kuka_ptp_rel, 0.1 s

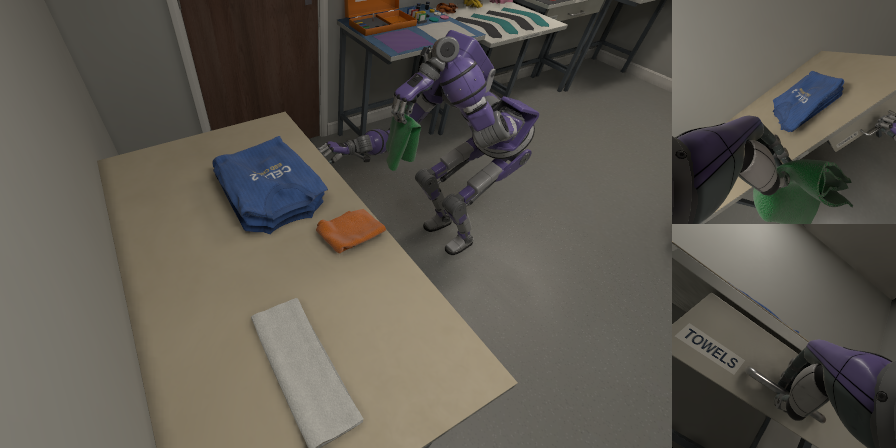R joints 66 15 -19 96 -29 -28 47, 755 -160 689, 84 0 -55, 55 0 84, 6, tips 16 38 123, 20 58 125, 4 60 124, -13 60 121. L joints 156 27 -55 75 69 -112 39, 613 147 1043, 1 0 -100, -100 1 -1, 5, tips 9 -39 123, 21 -57 125, 4 -61 125, -12 -57 123. Torso joints 136. Base. Camera 1336 995 1697, -34 -59 -73, -88 48 2

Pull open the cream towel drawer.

R: PTP_REL {A1 -0.39, A2 0.16, A3 0.00, A4 0.74, A5 0.12, A6 -0.33, A7 -0.12}
R: GRIP(0.0)
L: GRIP(0.0)
